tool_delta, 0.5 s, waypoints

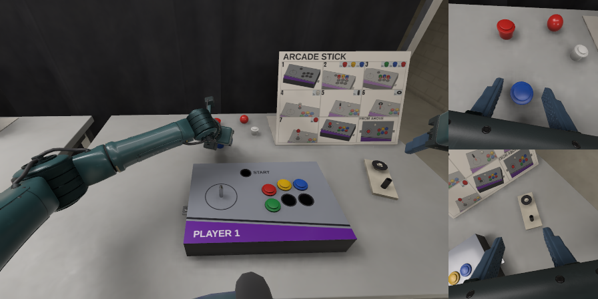R 380 246 282, 23 78 58, 93 0 -37, 60. L -14 425 550, 19 72 66, 96 1 -28, 60. Base. Camera 456, 0 65 76, 100 0 0

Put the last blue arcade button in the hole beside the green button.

R500500500 L500500500500500500449 B500500500
